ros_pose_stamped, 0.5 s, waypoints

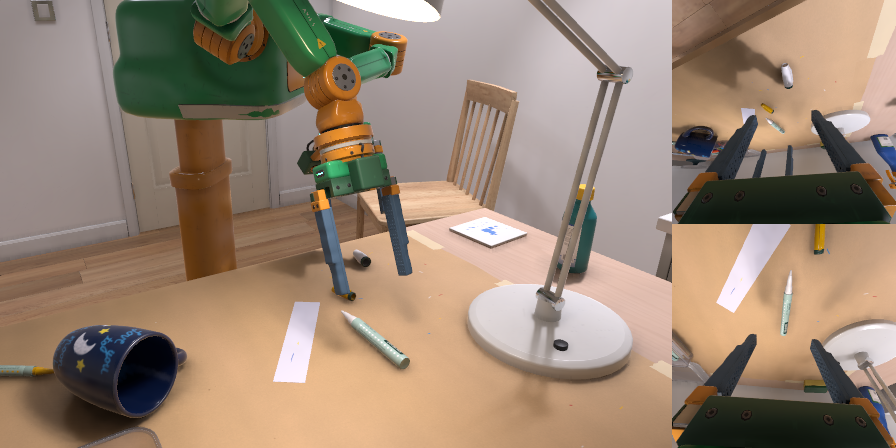R 351 -418 94, 29 -28 -91, 69 73 -1, 80. L 284 -206 97, 27 -54 -80, 88 47 -1, 80. Camera 446 -963 381, -23 90 -37, 97 25 0
right_pose: {position: {x: 0.3509, y: -0.4182, z: 0.0943}, orientation: {x: 0.361, y: 0.909, z: -0.080, w: 0.191}}
right_gripper: {position: 0.0798}
left_pose: {position: {x: 0.2840, y: -0.2063, z: 0.0965}, orientation: {x: 0.488, y: 0.813, z: -0.168, w: 0.270}}
left_gripper: {position: 0.0798}

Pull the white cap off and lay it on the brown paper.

finished: true
